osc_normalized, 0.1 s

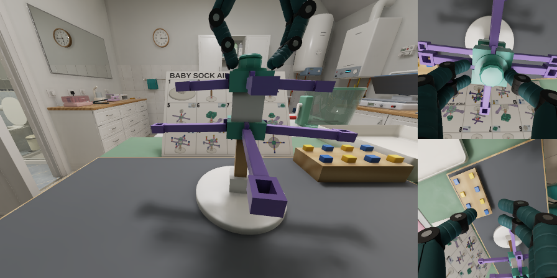R 434 -384 312, 0 -1 -100, -96 29 0, 27, tips 0 -23 145, 12 22 147, -12 22 146. L 426 -65 252, -2 -1 -100, 9 100 -1, 44, tips 0 31 145, 12 -30 147, -12 -30 146. Base. Head 0 20. Camera 201 0 210, 94 0 -34, 0 -100 0

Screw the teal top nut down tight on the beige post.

[0.000, 0.000, 0.000, 0.000, 0.000, 0.000, 0.57, 0.000, 0.000, 0.000, 0.000, 0.000, 0.000, 0.000, 0.000, 0.000, 0.000, 0.007, 0.001, 0.000, 0.000, 0.000, 0.31, 0.000, 0.000, 0.000, 0.000, 0.000, 0.000, 0.000, 0.000, 0.000, 0.000, 0.000, 0.000, 0.000, 0.000]
